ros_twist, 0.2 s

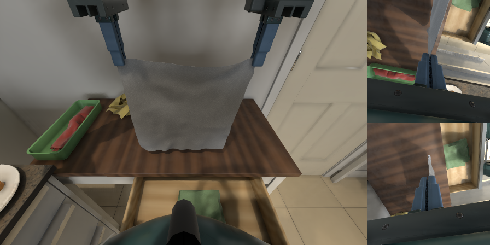R 418 -150 1179, -1 0 -100, -100 0 1, 2. L 417 130 1181, 1 0 -100, -100 0 -1, 2. Base. Head 0 42. Camera 113 0 1280, 74 0 -67, 0 -100 0

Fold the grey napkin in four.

right_twist: {linear: {x: -0.015, y: -0.005, z: -0.045}, angular: {x: 0.00, y: 0.00, z: 0.00}}
right_gripper: {position: 0.003}
left_twist: {linear: {x: -0.016, y: -0.001, z: -0.049}, angular: {x: 0.00, y: 0.00, z: 0.00}}
left_gripper: {position: 0.003}
cmd_vel: {linear: {x: 0.000, y: 0.000}, angular: {z: 0.00}}
head: {pan: 0.00, tilt: 0.00}
